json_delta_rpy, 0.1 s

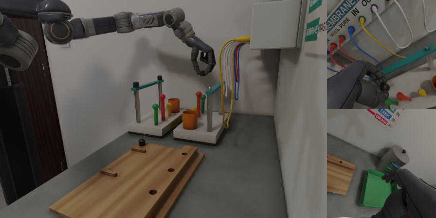R 543 -105 338, 0 0 -100, 100 0 0, 96, tips 15 -12 123, 21 106 124, 4 106 125, -13 107 122, -28 104 102. L 539 568 228, 0 0 -100, -88 -48 0, 14, tips 15 -33 124, 24 -62 125, 6 -61 125, -10 -43 56, -22 -42 51. Base. Camera 1027 -134 312, -69 68 -27, 71 71 -4

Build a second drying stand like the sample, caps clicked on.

{"left": {"position": {"x": 8.7, "y": 19.1, "z": 5.7}, "rotation": {"roll": 0.1, "pitch": 0.0, "yaw": 0.3}, "grip": 0.00}}
